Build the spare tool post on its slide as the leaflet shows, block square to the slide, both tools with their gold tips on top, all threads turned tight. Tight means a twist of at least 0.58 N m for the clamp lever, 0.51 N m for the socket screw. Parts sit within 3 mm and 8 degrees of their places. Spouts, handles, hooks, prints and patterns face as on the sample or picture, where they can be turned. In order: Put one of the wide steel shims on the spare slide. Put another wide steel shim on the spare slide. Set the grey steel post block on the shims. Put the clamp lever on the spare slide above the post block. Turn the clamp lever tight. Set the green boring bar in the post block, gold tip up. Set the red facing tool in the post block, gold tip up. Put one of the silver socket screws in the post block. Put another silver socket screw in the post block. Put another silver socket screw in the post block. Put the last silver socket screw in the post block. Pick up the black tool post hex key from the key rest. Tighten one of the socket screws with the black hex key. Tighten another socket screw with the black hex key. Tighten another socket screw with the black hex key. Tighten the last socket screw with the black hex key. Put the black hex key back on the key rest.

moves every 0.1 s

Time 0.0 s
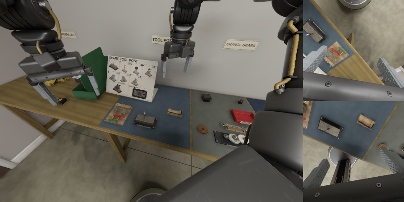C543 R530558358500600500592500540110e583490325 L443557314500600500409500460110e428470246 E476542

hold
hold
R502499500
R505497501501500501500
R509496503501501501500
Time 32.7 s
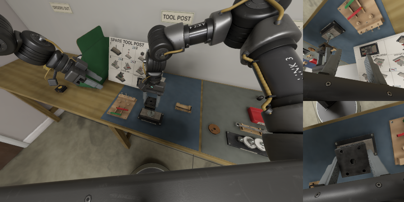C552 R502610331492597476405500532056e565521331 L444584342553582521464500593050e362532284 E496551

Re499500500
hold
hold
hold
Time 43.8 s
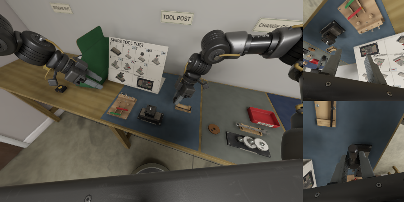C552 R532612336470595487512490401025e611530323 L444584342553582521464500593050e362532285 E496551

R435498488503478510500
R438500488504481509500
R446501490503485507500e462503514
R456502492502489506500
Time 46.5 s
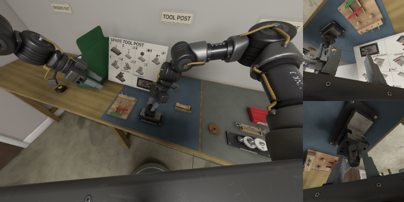C552 R502616331462591482542500409036e588536333 L444583342553582521464500593050e362532284 E496551

R508482504500500499464
R508479506503500494500
R506478509505500488500
R499486512507500484500
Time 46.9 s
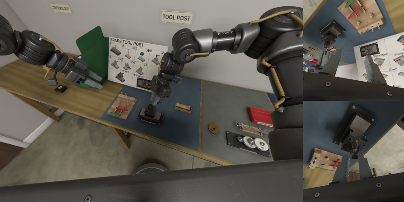C552 R505608334469594486542500409013e586528331 L444583342553582521464500593050e361532284 E496551

R493498516508500483500
R491511517509500482500
R492518515508500483500
R495517510506500488500
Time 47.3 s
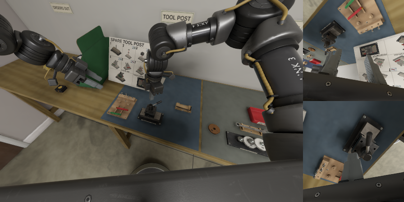C552 R502610340493600497542500409000e565521331 L444584342553582521464500593050e362532285 E496551

R501513504504500493500
R513507498502500497500
R524502492
R526500484e523494499
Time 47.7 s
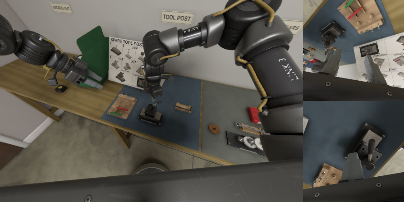C552 R507614340500600500542500409000e563522331 L444583342553582521464500593050e362532285 E496551

R520500478
R511500472
R503499470
R495500470
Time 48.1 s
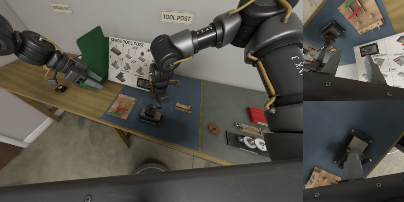C552 R512614330500600501542501409000e568520330 L444584342553582521464500593050e362532284 E496551

R486500473
R477500480
R471500487
R469500497
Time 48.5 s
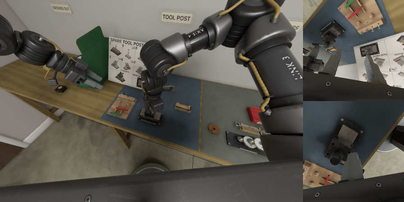C552 R504614322500600501542501409000e559520330 L444584342553582521464500593050e361532284 E496551

R470500504
R474499513
R480500521
R489500528
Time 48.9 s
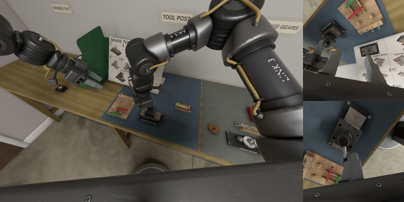C552 R493614327500600500542500409000e550521330 L444583342553582521464500593050e362532285 E496551

R497500531
R505500531
R515500527
R523500520
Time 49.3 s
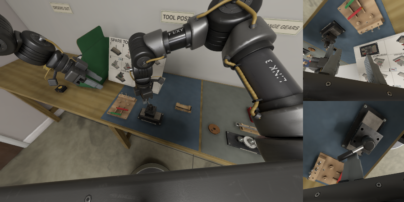C552 R495614338500600500542500409000e552522330 L444584342553582521464500593050e362532285 E496551

R529500512
R531500503e527494501
R531500496
R527500487
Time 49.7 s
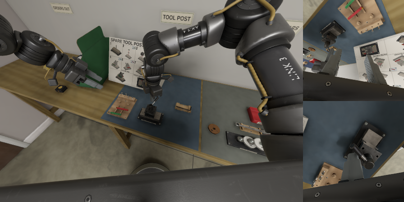C552 R506614340499600500542500409000e563521331 L444584342553582521464500593050e362532285 E496551

R522501478
R512500472
R504499469
R494499470
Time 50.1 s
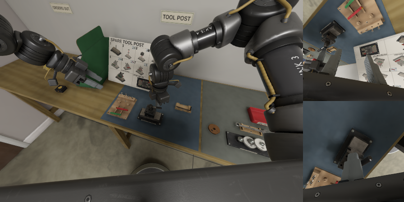C552 R512615330500600500542501409000e568520330 L444584342553582521464500593050e362532284 E496551

R485500473
R477500480
R472500487
R470500497
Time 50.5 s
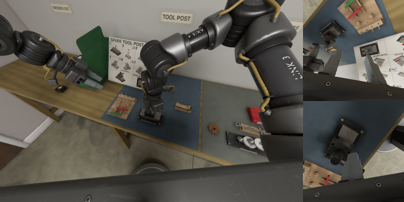C552 R504615322500600501542501409000e559520330 L444584342553582521464500593050e361532284 E496551

R470500504
R472500511
R478500520
R488500527
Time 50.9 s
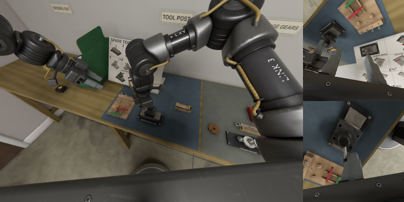C552 R493615327500600500542500409000e550521330 L444583342553582521464500593050e362532285 E496551

R497500531
R507500531
R515500527
R523500519e518496502
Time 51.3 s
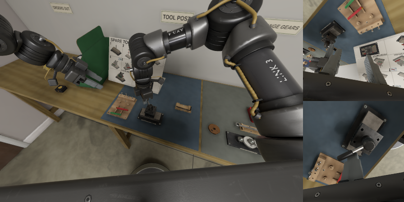C552 R495615338500600500542500409000e552522330 L444584342553582521464500593050e362532285 E496551

R528500512
R531500503
R531500496
R527501487
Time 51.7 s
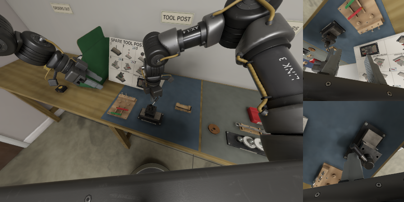C552 R506615340500600500542500409000e563520331 L444584342553582521464500593050e362532285 E496551

R521501479
R513499477
R507499480
R502500485
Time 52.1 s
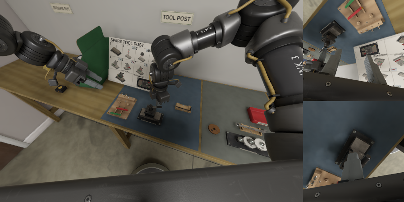C552 R512615332500600501542501409000e569520331 L444584342553582521464500593050e362532285 E496551

R500500489
R499500494
hold
hold
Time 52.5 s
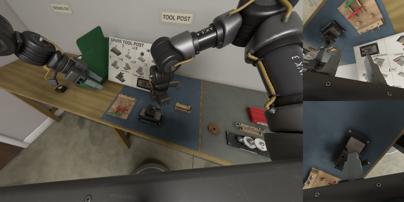C552 R512615329500600500542500409000e568520330 L444584342553582521464500593050e361532285 E496551

hold
R494500489
R487500479
R479500477
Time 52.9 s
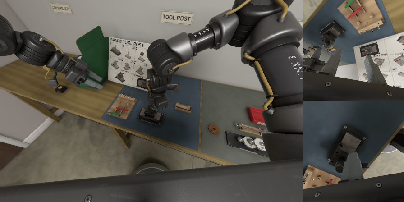C552 R509615324500600500542500409000e565519330 L444584342553582521464500593050e361532284 E496551

R474500483
R471500493
R470500501
R473500511
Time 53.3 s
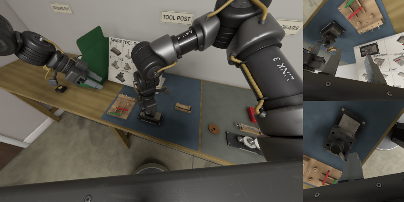C552 R497615322500600500542500409000e554520330 L444584342553582521464500593050e361532285 E496551

R477500519
R485500526e488500497
R493500529
R502500530
